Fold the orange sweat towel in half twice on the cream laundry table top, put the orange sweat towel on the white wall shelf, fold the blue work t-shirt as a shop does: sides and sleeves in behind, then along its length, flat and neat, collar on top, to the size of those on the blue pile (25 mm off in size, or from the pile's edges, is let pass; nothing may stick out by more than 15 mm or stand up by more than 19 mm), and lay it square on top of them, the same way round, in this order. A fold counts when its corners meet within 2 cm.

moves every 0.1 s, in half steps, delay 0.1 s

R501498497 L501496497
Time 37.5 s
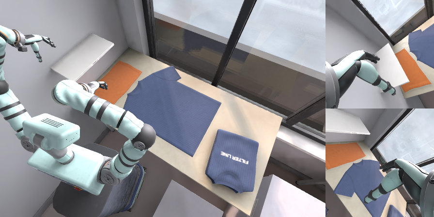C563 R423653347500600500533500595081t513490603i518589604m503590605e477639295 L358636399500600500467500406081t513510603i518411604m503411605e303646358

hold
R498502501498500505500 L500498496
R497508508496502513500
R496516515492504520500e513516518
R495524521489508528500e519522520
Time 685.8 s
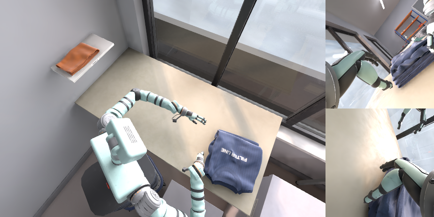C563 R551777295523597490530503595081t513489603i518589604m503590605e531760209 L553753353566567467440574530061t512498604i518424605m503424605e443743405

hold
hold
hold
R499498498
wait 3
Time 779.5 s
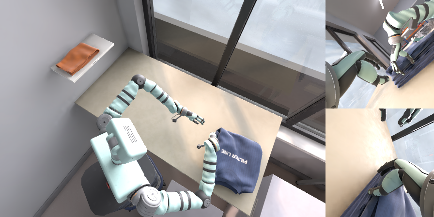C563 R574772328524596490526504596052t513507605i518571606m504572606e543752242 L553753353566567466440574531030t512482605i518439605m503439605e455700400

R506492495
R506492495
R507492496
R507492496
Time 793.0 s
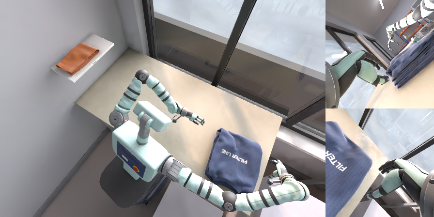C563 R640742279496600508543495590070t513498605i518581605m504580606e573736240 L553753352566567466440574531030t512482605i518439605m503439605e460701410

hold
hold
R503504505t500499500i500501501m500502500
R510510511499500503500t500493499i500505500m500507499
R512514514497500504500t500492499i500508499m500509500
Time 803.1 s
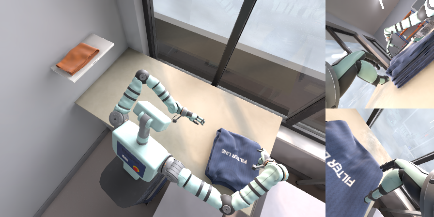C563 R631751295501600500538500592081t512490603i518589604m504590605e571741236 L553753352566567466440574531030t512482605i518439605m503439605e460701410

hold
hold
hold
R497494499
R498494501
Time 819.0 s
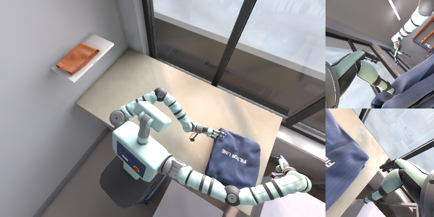C563 R648745284499600499542501591081t513490603i518588605m503589606e575728247 L580751327586538465465593514081t512509604i518415606m503411605e487721390

L500510496e504526503
L501510497e504532504
L501508497e504530503
L501508497
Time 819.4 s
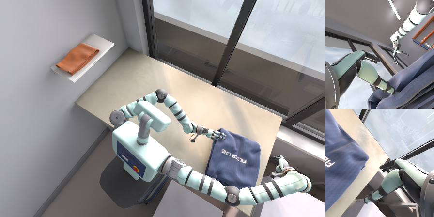C563 R648745284499600499542501591081t513490603i518588605m503589606e575728247 L581754327586538466465593514081t512509604i518415606m503411605e488725390

L502508499
hold
hold
hold
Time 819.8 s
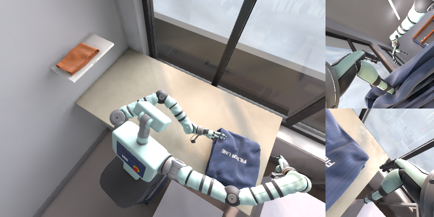C563 R648745284499600499542501591081t513490603i518588605m503589606e575728246 L582756326586538466465593514081t513509604i518415606m503411605e488729390

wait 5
L497500499
L499502498
L499500498
L499500498
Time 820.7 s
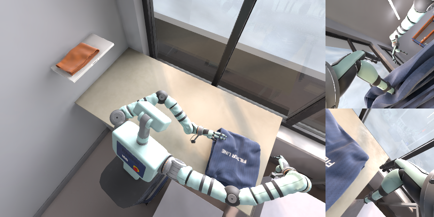C563 R648745284499600499542501591081t513490603i518588605m503589606e575728246 L582757326586538465465593514081t513509604i518415606m503411605e488729390

L499500498
L500498500
L502498499
L501498497t500501500
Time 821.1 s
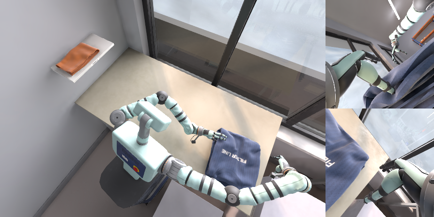C563 R648745284499600499542501591081t513490603i518588605m503589606e575728246 L583758326586538465465593514081t513509604i518415606m503411605e489730389

L501498497
L503498496
L503498496
L503498496
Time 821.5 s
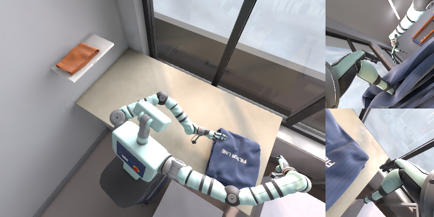C563 R648745284499600499542501591081t513490603i518588605m503589606e575728246 L584758326586538465465593514081t512510603i518415606m503411605e489730388

L505498497
L505498497t501499500
L504498496t501500500
L503498496e504518498
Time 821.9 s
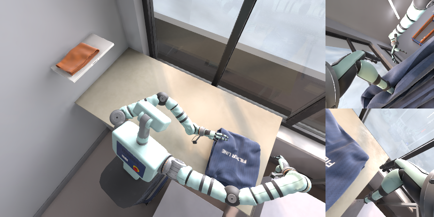C563 R648745284499600499542501591081t513490603i518588605m503589606e575728246 L585758325586538466465592514081t513509604i518415606m503411605e489731388

L503496496e503524501
L503496496e504522498
L503496496e503516496
L503498496t500502500
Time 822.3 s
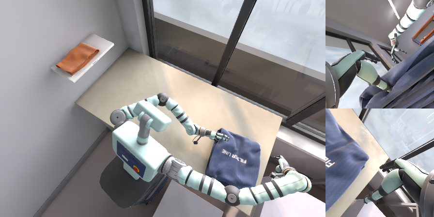C563 R648745284499600499542501591081t513490603i518588605m503589606e575728247 L586758325586538466465592514081t513509604i518415606m503411605e490733388

L504498498
L504496498t500502499
L503498496
L503498496e503520496
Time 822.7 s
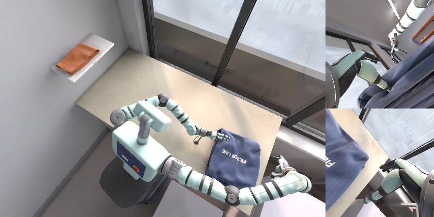C563 R648745284499600499542501591081t513490603i518588605m503589606e575728247 L588758324586538465465593514081t513510603i518415606m503411605e490735387

L503498496e502526499
L504498498e501524497
L505498497
L503496496t499501499
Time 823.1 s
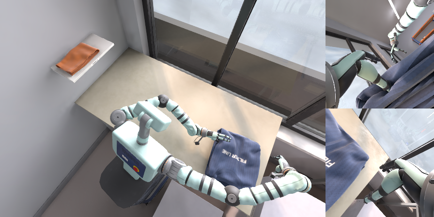C563 R648745284499600499542501591081t513490603i518588605m503589606e575728247 L589758324586538466465592514081t513510603i518415606m503411605e490738387

L501496497
hold
hold
Lt500501499
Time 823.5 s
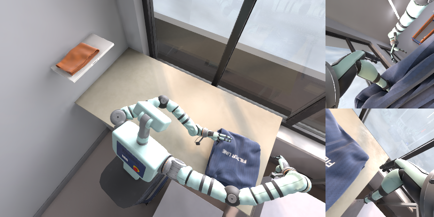C563 R648745284499600499542501591081t513490603i518588605m503589606e575728246 L590758323586538465465593514081t513510602i518415605m503411605e490738386

Lt499503498
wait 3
L496488500t500503499
L496480500
L494480501
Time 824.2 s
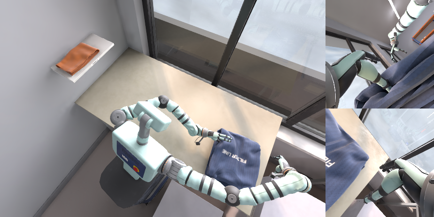C563 R648745284499600499542501591081t513490603i518588605m503589606e575728246 L590757323586538466465593514081t512512601i518414605m503411605e490738386

L492482502t500499502
L490484503t500497502
L486488503t500497502
L479490504
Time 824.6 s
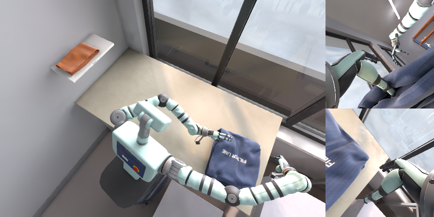C563 R648745284499600499542501591081t513490603i518588605m503589606e575728246 L589754324586538466465593514081t512511603i518414605m503411605e490735388

L475488508
L471490510
L471492510
L474492511500502500500
